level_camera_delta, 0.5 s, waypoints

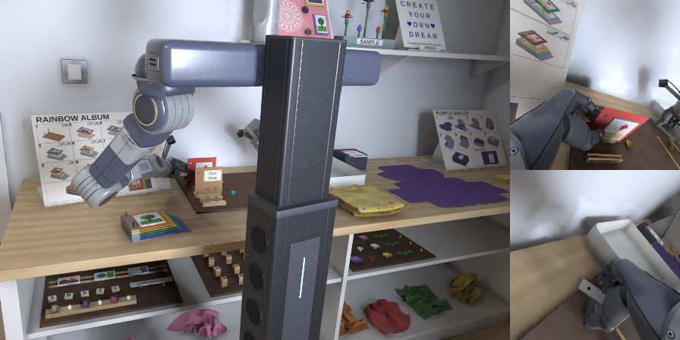R 86 553 1697, 0 100 0, 69 0 73, 21, tips 17 22 106, 17 71 107, 6 44 74, -10 41 66, -22 39 60. L -211 486 1473, 73 44 52, 56 5 -83, 18, tips 15 -31 124, 23 -63 126, 6 -64 126, -10 -40 66, -21 -39 60. Base. Camera 556, 2 30 95, 100 -6 0

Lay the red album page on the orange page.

R500501500500500500492t500505500i500493501m500500500r500500500l500501499 L500500500499500499484t500493500i500511499m500510499r500500499l500500500 B499500500
